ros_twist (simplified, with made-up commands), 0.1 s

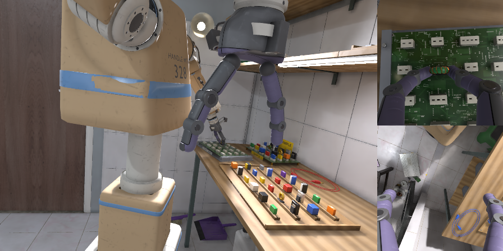R 241 -341 1140, 0 0 -100, 77 64 0, 126, tips 0 -74 146, 0 74 147. L 231 790 845, 43 28 -86, 53 -85 -1, 20, tips 0 18 145, 0 -19 146. Base. Camera 217 -637 1204, -14 97 -19, 98 16 11

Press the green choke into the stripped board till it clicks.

right_twist: {linear: {x: 0.000, y: 0.000, z: 0.000}, angular: {x: 0.00, y: 0.00, z: 0.00}}
right_gripper: {position: 0.126}
right_thumb: {thumb_x: 0.000, thumb_y: 0.000, thumb_z: 0.000}
right_index: {index_x: 0.000, index_y: 0.000, index_z: 0.000}
left_twist: {linear: {x: 0.002, y: -0.001, z: 0.004}, angular: {x: 0.00, y: 0.00, z: 0.00}}
left_gripper: {position: 0.028}
left_thumb: {thumb_x: 0.000, thumb_y: 0.029, thumb_z: 0.002}
left_index: {index_x: 0.000, index_y: -0.029, index_z: 0.003}
cmd_vel: {linear: {x: 0.000, y: 0.000}, angular: {z: 0.00}}
